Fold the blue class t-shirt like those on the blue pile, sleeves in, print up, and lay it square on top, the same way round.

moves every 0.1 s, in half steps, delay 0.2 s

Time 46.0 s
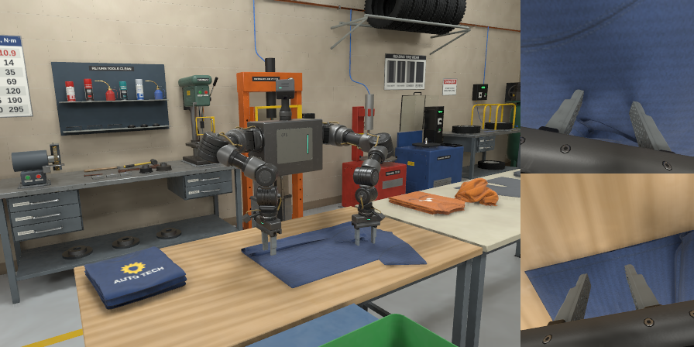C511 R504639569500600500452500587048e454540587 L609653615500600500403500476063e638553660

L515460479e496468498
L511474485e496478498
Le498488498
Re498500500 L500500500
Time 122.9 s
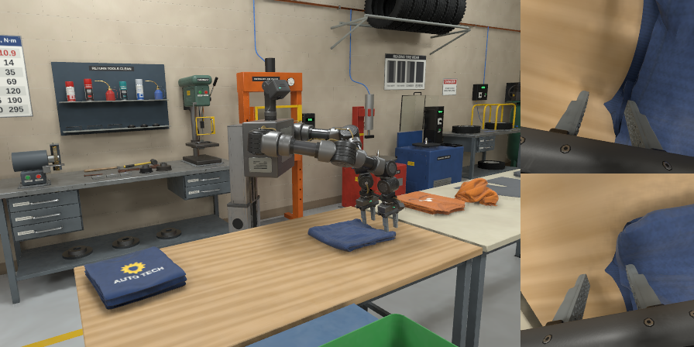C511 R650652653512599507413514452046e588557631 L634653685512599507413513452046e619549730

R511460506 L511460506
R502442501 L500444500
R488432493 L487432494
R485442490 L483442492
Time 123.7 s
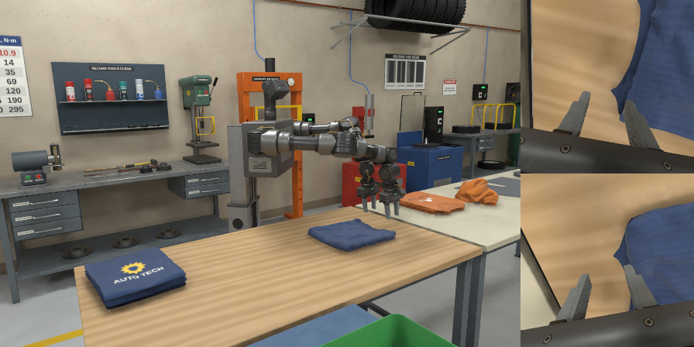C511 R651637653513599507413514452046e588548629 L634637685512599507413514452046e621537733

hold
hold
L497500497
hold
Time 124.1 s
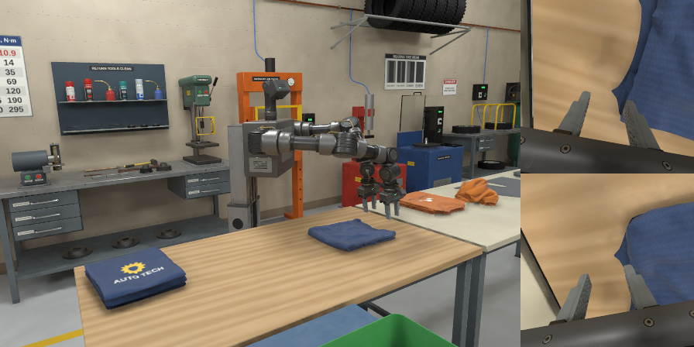C511 R651637653512599507413514452046e588548629 L635638685512599507413514452046e621538733

R500500500
hold
hold
hold
B500500493
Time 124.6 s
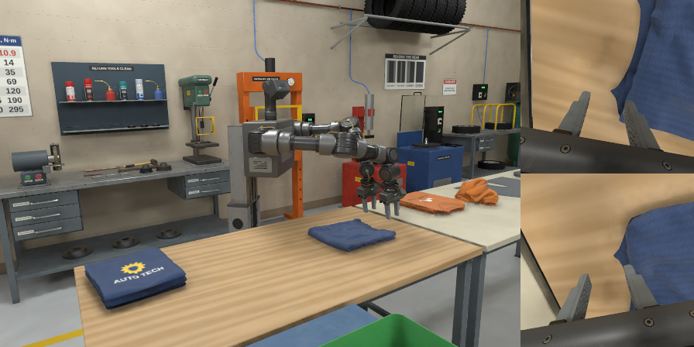C511 R651637653512599507413514452046e588548629 L634638685512599507413514452046e621538733

B500500480
L498498499 B500500465
R496500495 L496498495 B500500452
B500500442
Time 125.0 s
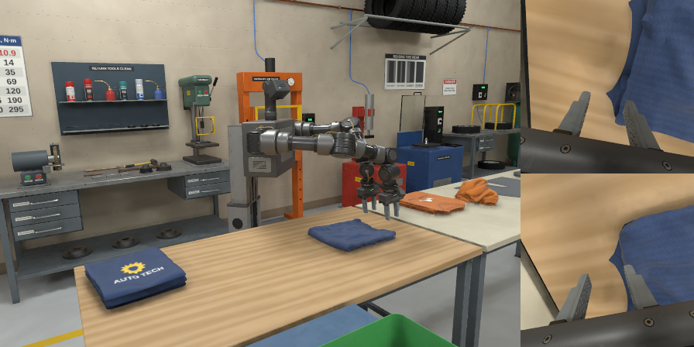C511 R649637648512599506412514455046e586548627 L633638681512599506412513455046e621538730

R496498495 B500500433
R498498499 L498500499 B500500427
B500500426
B500500425
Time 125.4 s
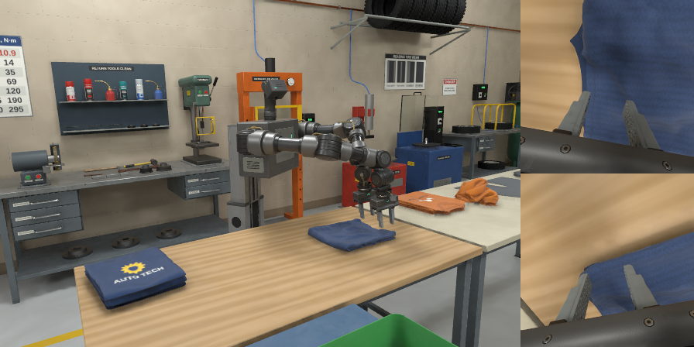C511 R632637622513599504405514472046e568548614 L622638657513599504405513472046e620538710

R498500499500502500500 B500500429
B500500436
R501500502 B500500444
R503498505 B500500454
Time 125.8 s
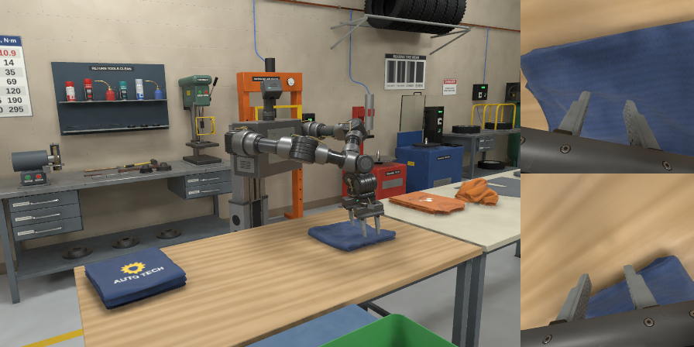C511 R606637596514599501401514494046e542548602 L605638633514599501401514493046e614538685

B500500467
R502498502 L502500502 B500500483
R504500502 L503500504
R506500503 L505500505
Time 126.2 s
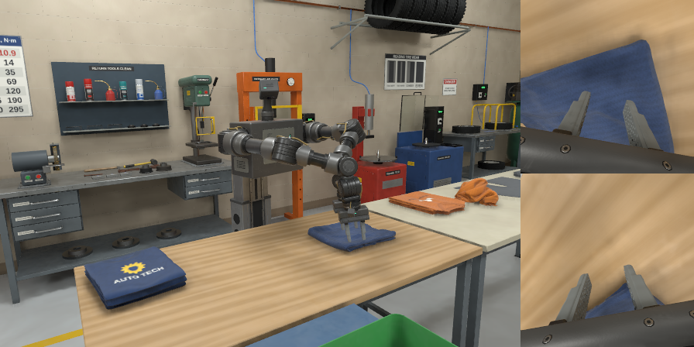C511 R590637585514599500401514506046e525548598 L592638621514599500401514505046e607538669

hold
R500500502500498500500
hold
hold
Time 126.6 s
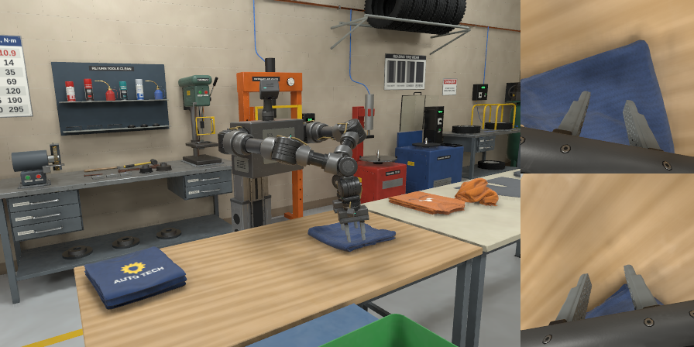C511 R591637585514599499401514506046e524548598 L593638621513599499401513505046e607538669

hold
hold
R499500512500494500500 L487500510500494500500
R495500522500490500503 L469500520500490500503
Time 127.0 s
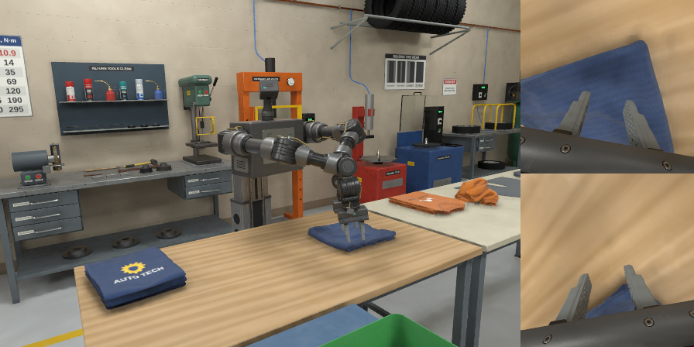C511 R590637585514599500401514505046e524548598 L593638621514599499401514505046e607538669

R492500529500486500500 L458500527500486500500
R492500533500482500505 L454500531500482500505
R492502535500480500500 L452502534500480500500
R492502535500478500500 L449502538500478498500
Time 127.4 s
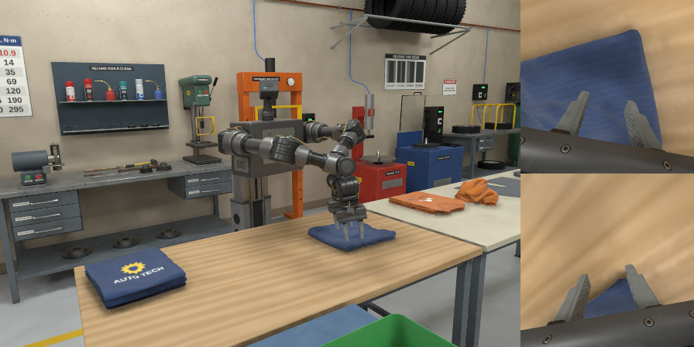C511 R589637590514599501401514497051e523547597 L587638625514599500401514497051e607538669

R492504535500478500500 L449504536500476500500
R491504537500476500505 L449504538502476500504
R492506535500474500500 L451504536502476500500e481500492
R492508533500474500500 L453506537500476498503e473490487
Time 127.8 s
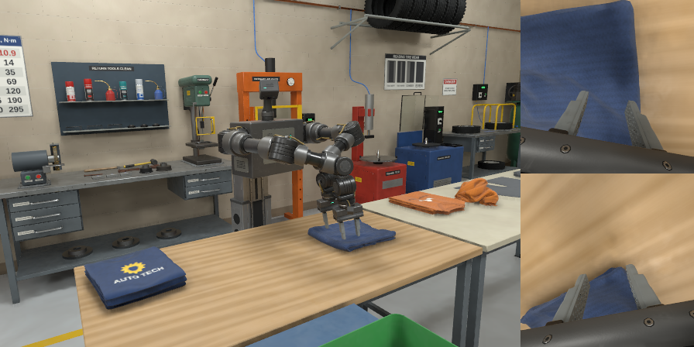C511 R588638597514599502403514482056e521547596 L577638632514599502403514481055e605539668

R490508531500474500500 L459506535500474498500e479494489
R491506527500474498504 L462506534500474500500
R491514525502476500500 L468512534502474500500
R494510519500478500500 L472510531502476500500
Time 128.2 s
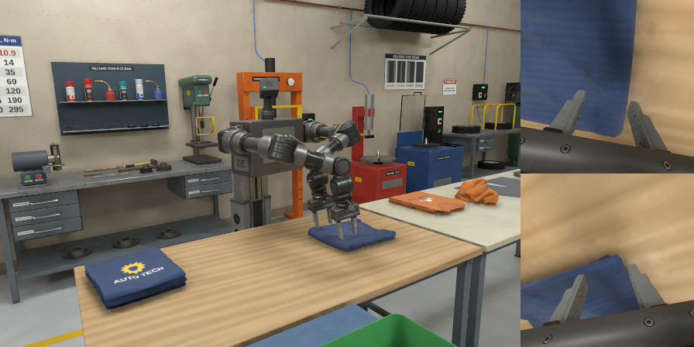C511 R586639603513599505408514464060e521546596 L567639640514599505408515464058e601539666

R494512517500484500500 L477510525500484500500
R494512515 L481512524500494500503
R495516511 L483516522
R497518510 L486518518
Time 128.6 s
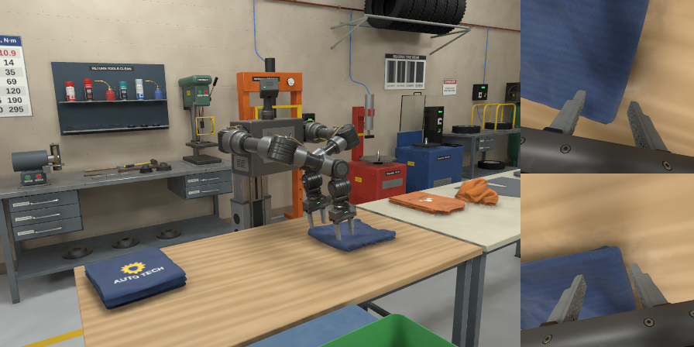C511 R584642607513599507413515452060e520547595 L562642646513599507413515452058e599542665

R497518508 L490518513
R497514506 L493516511
R498508502
hold
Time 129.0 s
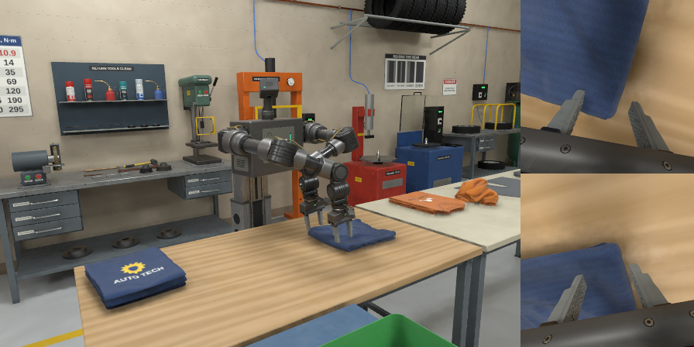C511 R584645609513599507413515452060e520549596 L559645649513599507413515452061e598546665

R500500500
L500500500
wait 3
L502500500
hold
L502500500
hold
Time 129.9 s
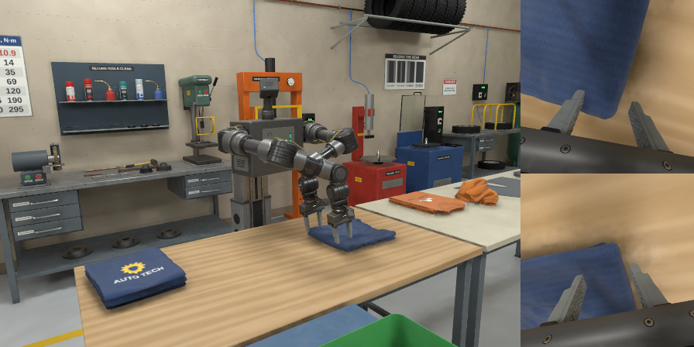C511 R584646609513599507413515452060e520550596 L559646650513599507413515452061e598547665

hold
R500504500 L500504500
R500510500 L500510500
R500514500 L500514500
R498516500 L500516500
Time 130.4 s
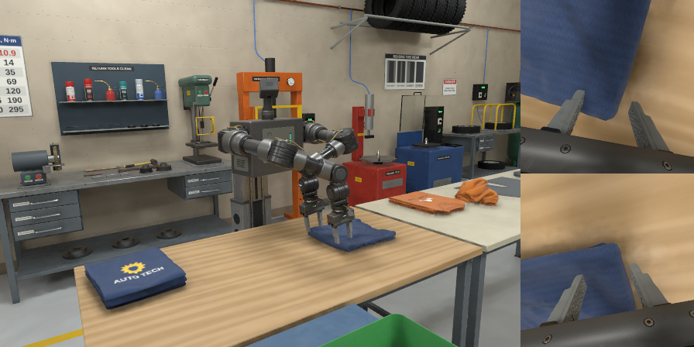C511 R584646609513599507413515452060e520550596 L559647650513599507413515452061e598547665

R498518500 L498518500
R498520500 L498520502
R500520500 L498520502
R500520500 L500518500
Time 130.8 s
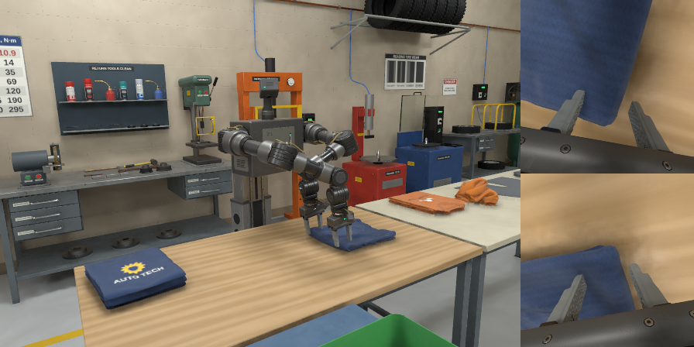C511 R583650609513599507413515452060e521552596 L559650650513599507413515452061e598549665

R498518500 L500518500
R498516500 L500518500
R498514500 L498516502
R500512500 L498510500
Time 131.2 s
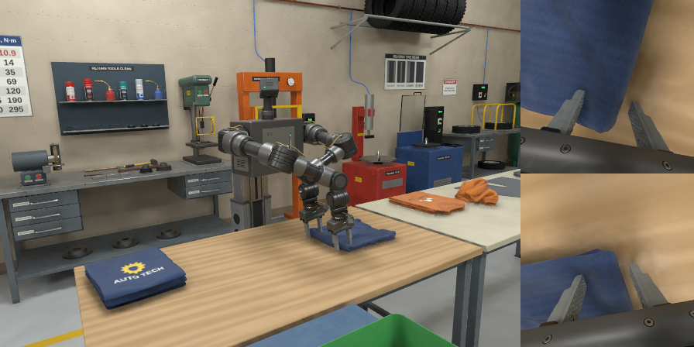C511 R583654609513599507413515452060e521555597 L559654650513599507413515452061e597553665

L500506500
hold
hold
hold
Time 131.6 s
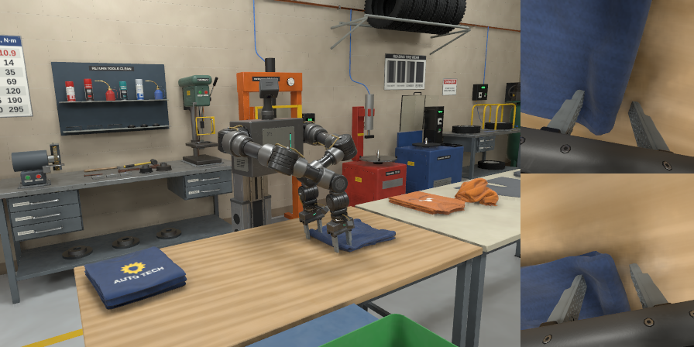C511 R583656609513599507413515452060e521557597 L559656650513599507413515452061e596554665

hold
R502502502500500500494 L502502502500500500493
R505502505500500500488 L505504505500500500487
R507502505502500498500 L507504505502500498500
R506502503502500496494 L509504505502500496484
R506502503502500496500 L505502505503500494500
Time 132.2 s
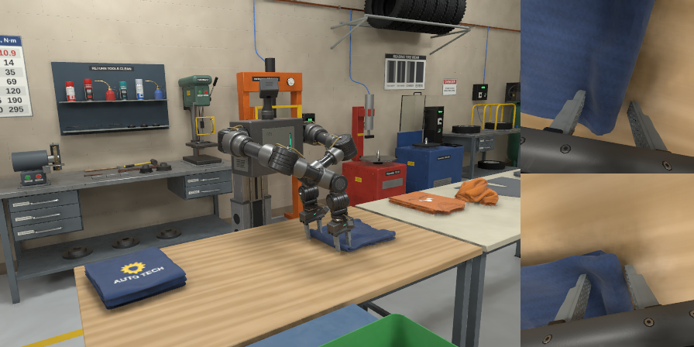C511 R584656610513599507413515452048e521557597 L560656650513599507413515452051e597554665

R506502503502500496494 L506502503503500494494
R508502503503500494500 L507502505503500494500
R506502503503500492494 L507502505503500494493
R507502505503500492500 L507502505505500495500
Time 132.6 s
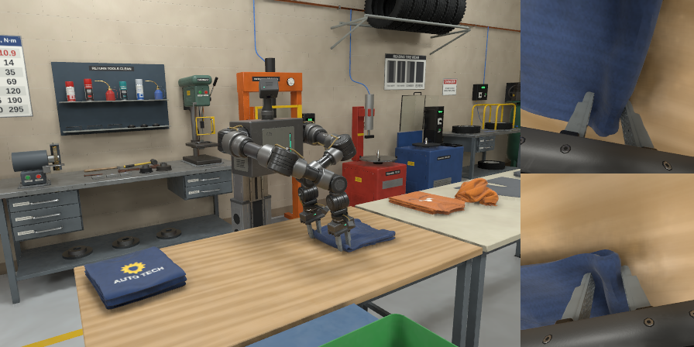C511 R585656610516598509414519453036e520558597 L561656651517598509414519453036e595554664

R506502503503500494493 L506502503505500495493
R508500503505500495500 L508502503503500494500
R506500503502500496493 L507502505503500494493
R507500505502500496500 L509500505
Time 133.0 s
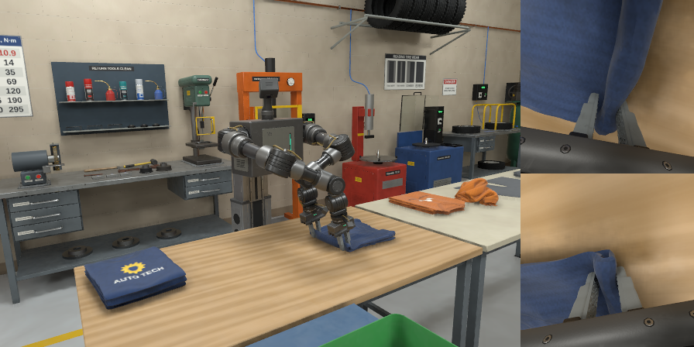C511 R586656611521597511415524453025e518559595 L562656651521597512415524453024e593554663

R507500505502500498491 L507500505500500498491
R508500503500500498491 L507500505500500500491
R506502501500500500494 L506502503500500500494
R504502500500500500494 L504502502500498500494
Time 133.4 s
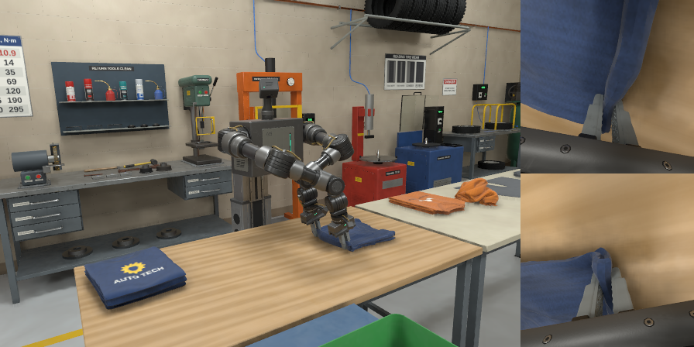C511 R587655612523596513415527454012e517559595 L563655652524596512416527454012e592554663

L502504502500498500495
L502504500502500500495
hold
hold
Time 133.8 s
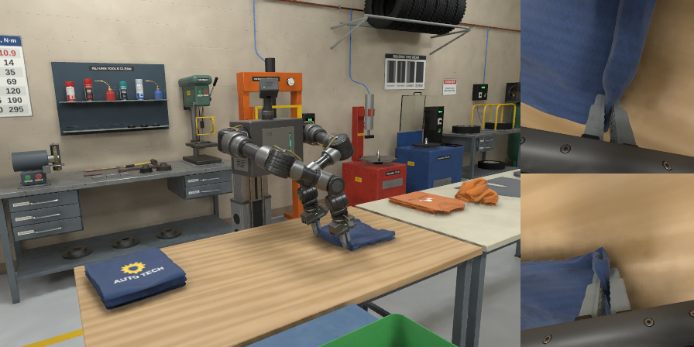C511 R588655612524596513416527454009e518559595 L564655652524596512416527453009e593554663

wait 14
R504498500498500502500 L504496502498500502500
R508490503498500504500 L505488505498500504500
R510482503497500506500 L509480505497500506500
R509476505497500506500 L509476507497500506500
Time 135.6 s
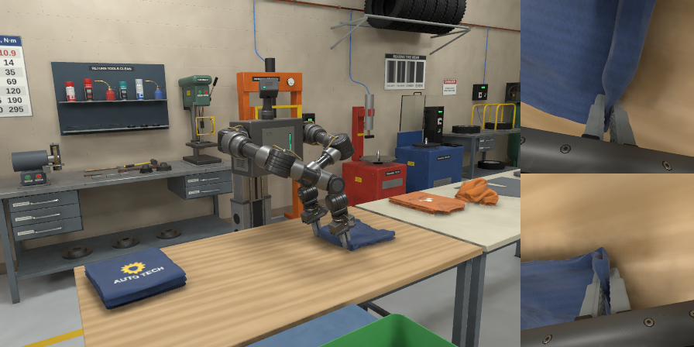C511 R588654612523597512415526454008e518559595 L564654653523596512416526453009e593553663

R509470505495500505500 L511472507497500506500e527466507
R509468507495498505500 L509468507497500508500e527456507
R511462505497500508500 L511462505497500508500
R513460506497500508500 L511460505497500508500
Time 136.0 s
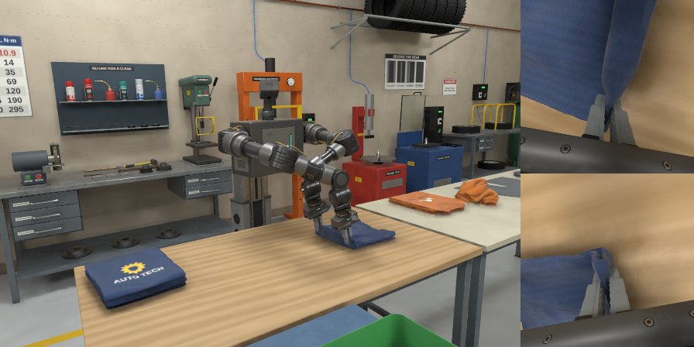C511 R590649613519598510415522453008e521555597 L566650654519598510415522453008e598549665

R513460508497500506500 L513462508497500508500
R511458507497500506500 L513458508497500508500
R511454505497500506500 L513454508497500506500
R511452507497500506500 L513452508497500506500
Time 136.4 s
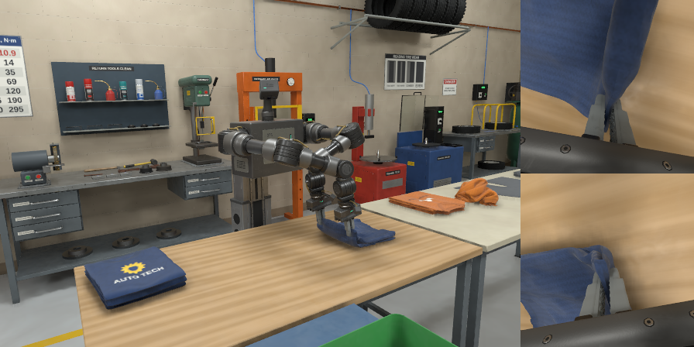C511 R593641614515599508414517452008e526550600 L569641655514599508414516452008e605541668

R511450507498500504500 L511452507497500506500e528456521
R513450508498500504500 L511450507497500508500
R511450505497500506500 L511450509497500508500
R511448507497500506500 L511450507497500508500
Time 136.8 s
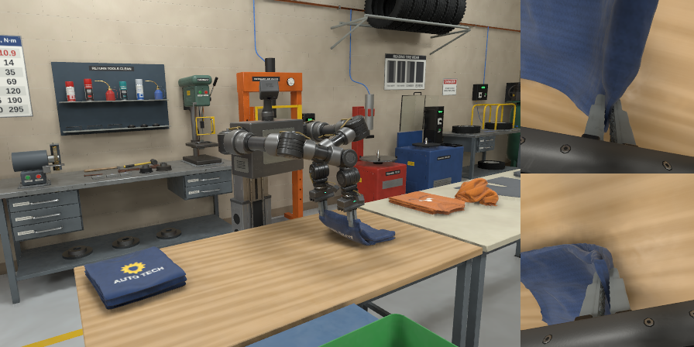C511 R595632616512599507413513452008e529543603 L571632657510599506413512452008e612533672

R511450507498500504500 L511452507497500506500
R511452505498500504500 L511450507497500506500
R509454505498500504500 L509452507497500506500
R509454505498500504500 L507454505497500506500
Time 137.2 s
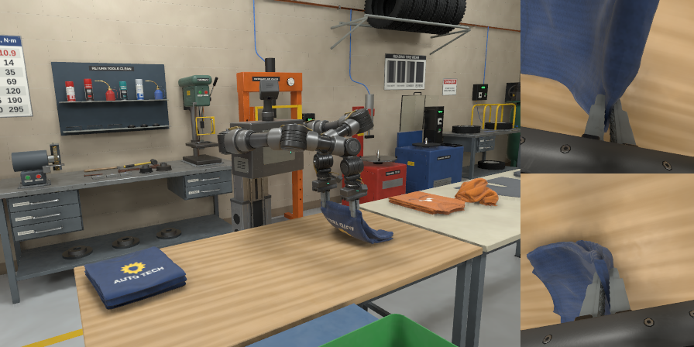C511 R598621617508600505413510452008e533536607 L574621658505600503413506451008e618525678

R509456505498500504500e513458526 L507458505497500506500
R508460503498498504500e511458526 L507462505
R506464503e511464524 L505466505498500504500
R504470502498500502500 L503470504498500504500
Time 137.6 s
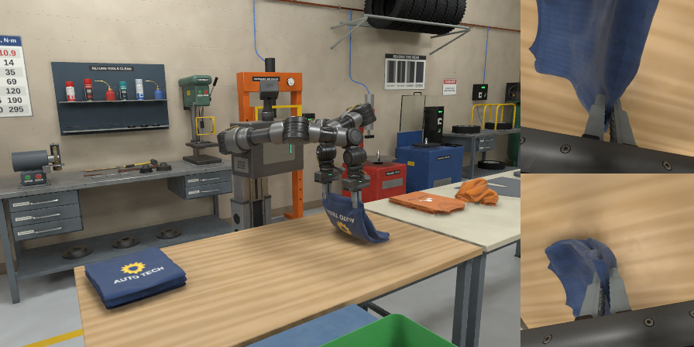C511 R600612618506600503413507452008e535529612 L576612659502600501413502451008e623519684

R504482500 L502482502
R502494500500500502500
hold
hold
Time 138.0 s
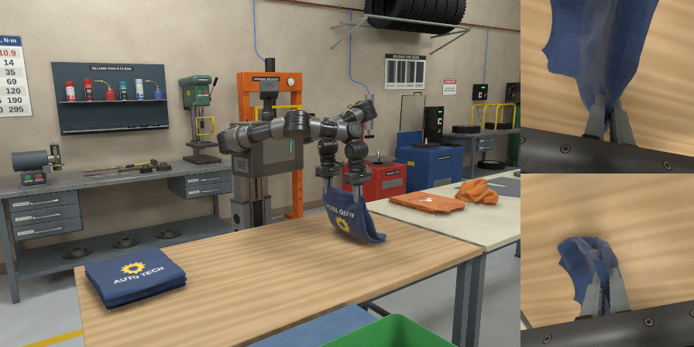C511 R601607619505600502413505452008e537524615 L576607660500600500413500451008e625515688

R498500500
hold
hold
hold
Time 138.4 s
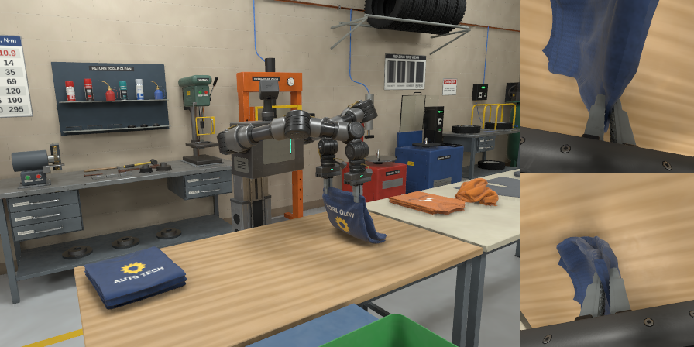C511 R600607619504600502413505451008e537524616 L577607660500600500413500451008e625515688

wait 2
R500496500 L500496500
R500488500e498488500 L500488500e498484502
R500476500e498474500 L500474500e498472500
R498462500e498462498 L498462502e500460500
R498452502e498454500 L498454502e500456500
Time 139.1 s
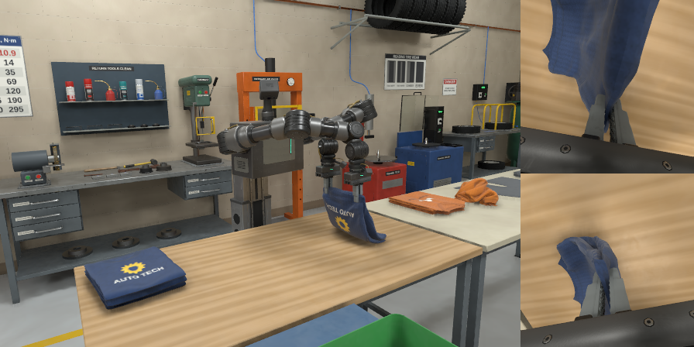C511 R601606618504600503413505452008e537523616 L577606660500600500413500451008e625513688

R500442502e498448502 L498444502e500448504
R500448500e500452502 L500448500e500452504
R500452500e500454500 L500452500e500454502
R500454500e500454500 L500454500e500454500
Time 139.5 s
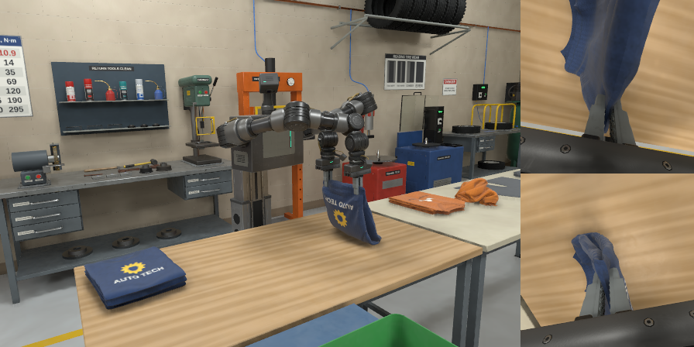C511 R600597619504600503413505452008e537514616 L577597660500600500413500451008e625504688

R500452500e500452500 L500452500e500454500
R500454500e500452500 L500454502e500454500
R500454500e500454500 L500456502e500456500
R500452500e500452500 L500452502e500454500
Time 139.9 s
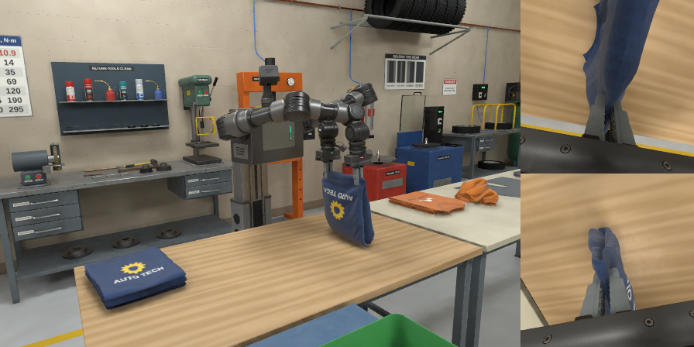C511 R600587618504600503413505452008e537504616 L577587660500600500413500451008e625494688

R500454500e500454500 L498454500e500456500
R500454500e498454500 L498454500e500456500
R500456500e500456500 L498456500e500456500
R500454500e498454500 L500454500e500454500
